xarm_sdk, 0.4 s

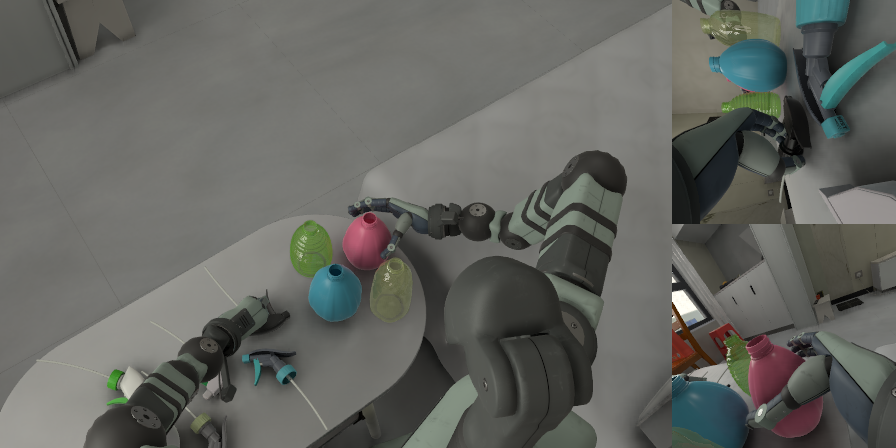R 450 -338 503, 32 91 -25, 95 -33 1, 81, tips 13 -17 100, 18 95 100, 3 96 102, -11 97 98. L 525 -90 440, 52 -27 -81, 26 95 -14, 24, tips 14 -19 104, 20 -54 105, 4 -58 105, -9 -34 52. Camera 42 234 1624, 35 -41 -84, -76 -65 1
right.set_servo_cartesian([450.0, -338.4, 502.9, 178.0, -75.4, 72.9])
right.set_gripper_position(850)
right.move_thumb(12.6, -16.7, 99.7)
right.move_index(17.6, 95.2, 100.3)
right.move_middle(3.3, 96.3, 101.6)
right.move_ring(-10.5, 96.8, 98.5)
left.set_servo_cartesian([525.1, -89.9, 440.5, -169.9, 34.6, 170.3])
left.set_gripper_position(254)
left.move_thumb(13.7, -19.4, 104.2)
left.move_index(19.6, -54.2, 105.0)
left.move_middle(4.4, -57.8, 105.2)
left.move_ring(-8.7, -33.7, 51.8)

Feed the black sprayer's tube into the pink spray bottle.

right.set_servo_cartesian([449.5, -338.0, 503.8, 178.0, -75.4, 72.9])
right.move_thumb(12.6, -16.7, 100.0)
right.move_index(17.5, 95.5, 100.7)
right.move_middle(3.3, 96.5, 101.9)
right.move_ring(-10.6, 96.8, 98.2)
left.set_servo_cartesian([525.1, -90.0, 440.5, -169.9, 34.5, 170.3])
left.set_gripper_position(97)
left.move_thumb(15.1, -46.6, 94.8)
left.move_index(18.2, -41.1, 101.0)
left.move_middle(4.4, -41.0, 99.2)
left.move_ring(-8.7, -34.2, 49.2)
